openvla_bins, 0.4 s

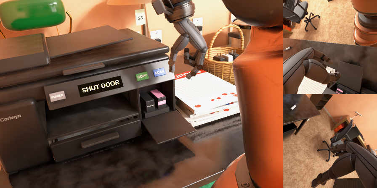R 542 -70 247, 8 89 45, 92 -24 31, 81, tips 13 -10 103, 18 89 104, 3 90 105, -11 90 102. L 92 -53 540, -32 83 45, -93 -36 1, 16, tips 13 -19 104, 13 -59 105, 5 -36 62, -9 -34 55. Camera 424, -8 -89 -45

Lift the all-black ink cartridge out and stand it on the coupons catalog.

128 128 128 128 128 128 255 128 128 128 128 128 128 128 128 128 128 128 128 121 149 130 123 172 208 56 127 138 130 126 119 130 128 128 130 128 128 129
